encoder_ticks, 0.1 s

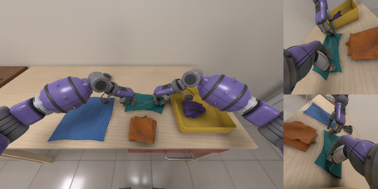R joints 79 46 -60 100 82 -61 -29, 498 -101 858, 0 1 -100, 31 95 1, 0, tips 16 42 123, 21 56 125, 4 56 125, -12 51 121. L joints 82 45 -67 103 74 -56 -14, 496 76 847, 0 0 -100, -43 90 0, 19, tips 15 -30 125, 21 -64 126, 4 -64 125, -13 -65 121. Torso joints 413. Base. Head 0 48. Camera 171 0 1292, 67 0 -74, 0 -100 0
2950,2567,1363,3190,2983,1351,1715,0,16,42,123,21,56,125,4,56,125,-12,51,121,2983,2554,1280,3223,2887,1413,1892,19,15,-30,125,21,-64,126,4,-64,125,-13,-65,121,413,0,0,2048,2049,2594

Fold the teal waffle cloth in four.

2950,2567,1363,3191,2982,1351,1715,0,17,54,118,20,47,122,4,52,123,-12,52,121,2977,2555,1268,3234,2830,1430,1977,25,15,-26,124,21,-67,126,4,-68,125,-13,-68,121,413,0,0,2048,2049,2594
